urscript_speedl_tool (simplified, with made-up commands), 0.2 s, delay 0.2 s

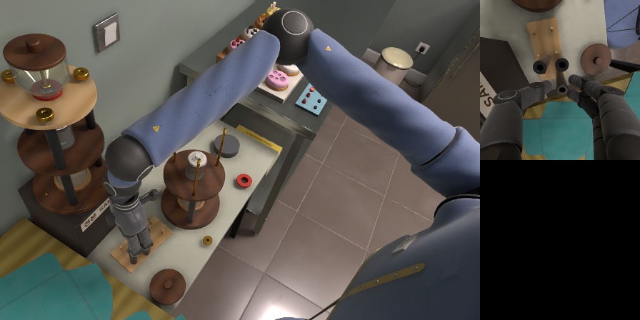R -121 925 436, 2 100 -4, 64 -4 -77, 28, tips 0 -26 177, 15 25 178, -15 25 178. Camera 1816, 14 77 62, 98 -18 0

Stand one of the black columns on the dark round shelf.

speedl(in_tool([0.000, 0.000, 0.000, 0.00, 0.00, 0.00]), a=5)
rq_move(224)
set_thumb([0.000, 0.025, 0.000])
set_index([0.000, -0.026, 0.000])
set_middle([0.000, -0.026, 0.000])
